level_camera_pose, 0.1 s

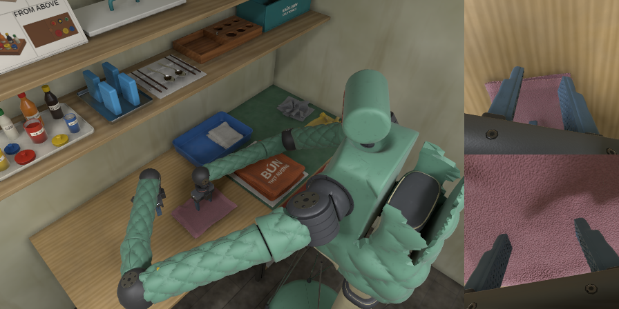R -138 1382 1037, 0 100 0, 72 0 70, 69. L -330 1258 913, 0 100 1, -40 -1 92, 39. Base. Camera 1440, 0 71 71, 100 0 0
R466846509500600500572500570069 L417814478500600501460499592039 B500500500

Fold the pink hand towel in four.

R465850509500600500572500569069
